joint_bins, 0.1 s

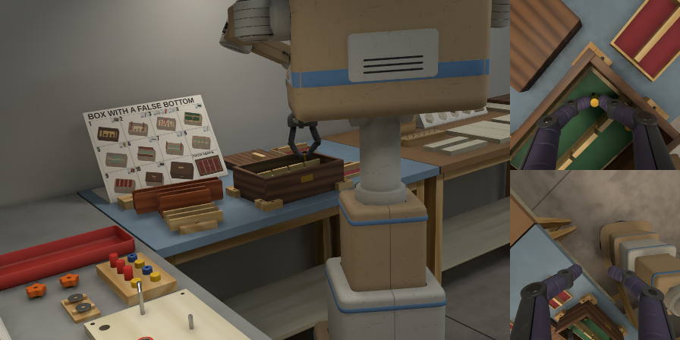R joints 116 35 -114 133 -69 9 15, 292 -237 1073, 0 0 -100, -99 16 0, 34, tips 0 -25 146, 0 25 147. L joints 84 12 -113 82 -58 -13 -124, 441 135 913, 20 -5 -98, -24 -97 0, 7, tips 0 12 145, 0 -12 146. Torso joints 631. Base. Camera -1376 326 1381, 96 -2 -27, -4 -100 -7

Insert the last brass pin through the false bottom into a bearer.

128 128 128 128 128 128 128 69 128 128 128 128 128 128 128 128 128 128 128 128 128 0 128 128 128 128 128 128 128 128 128 128
